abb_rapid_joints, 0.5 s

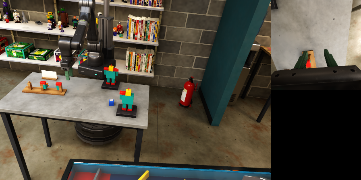R joints -16 37 75 1 68 -87, 592 91 181, 0 1 -100, 97 23 0, 47. Torso joints 490. Base. Camera 1576 818 852, -81 -22 -54, -31 95 8
MoveAbsJ [-16.4,36.8,74.8,0.6,68.2,-87.3], vmax, fine, tool0;
g_MoveTo 47.4;
Set_torso [490.0];
Set_base [0.0,0.0,0.0];

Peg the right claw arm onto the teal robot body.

MoveAbsJ [-1.4,38.2,76.5,0.1,65.2,-102.1], vmax, fine, tool0;
Set_base [0.0,-0.1,0.0];
